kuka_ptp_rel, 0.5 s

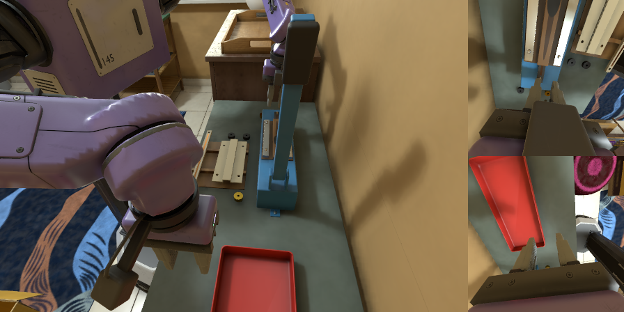R joints 123 64 48 105 -52 -90 -45, 487 -338 184, 0 0 -100, -96 -28 0, 40. L joints 120 45 42 111 -52 -73 -2, 454 216 131, -8 -1 -100, -95 -29 8, 22. Torso joints 772. Base. Camera 624 -451 524, -32 67 -67, 91 40 -4

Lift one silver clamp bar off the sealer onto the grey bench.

R: PTP_REL {A1 -0.04, A2 -0.03, A3 0.01, A4 -0.05, A5 0.01, A6 0.02, A7 -0.03}
L: PTP_REL {A1 -10.35, A2 -18.18, A3 7.20, A4 -23.29, A5 13.42, A6 -5.50, A7 -3.50}
